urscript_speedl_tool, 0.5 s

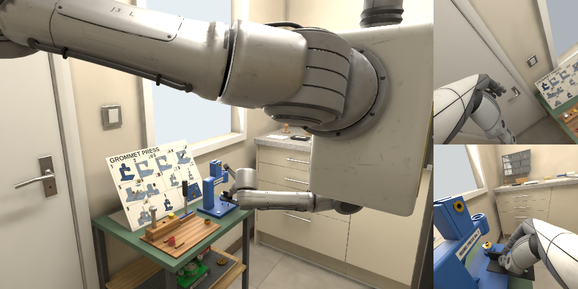R 58 484 1070, -50 74 45, 66 -2 75, 0, tips 17 41 134, 18 57 135, 7 49 68, -11 47 60. L -293 -106 690, 0 100 0, 77 0 -63, 104, tips 9 10 133, 25 -112 135, 6 -113 135, -11 -113 131. Camera 1342, 0 24 97, 100 1 0

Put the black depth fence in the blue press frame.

speedl(in_tool([0.066, 0.006, 0.088, 0.01, -0.01, -0.02]), a=5) # right
rq_move(255) # right
set_thumb([0.000, 0.000, 0.000]) # right
set_index([0.000, 0.000, 0.000]) # right
set_middle([0.000, 0.000, 0.000]) # right
set_ring([0.000, 0.000, 0.000]) # right
speedl(in_tool([-0.001, 0.000, 0.000, 0.00, 0.00, 0.00]), a=5) # left
rq_move(0) # left
set_thumb([0.000, 0.000, 0.000]) # left
set_index([0.000, 0.000, 0.000]) # left
set_middle([0.000, 0.000, 0.000]) # left
set_ring([0.000, 0.000, 0.000]) # left
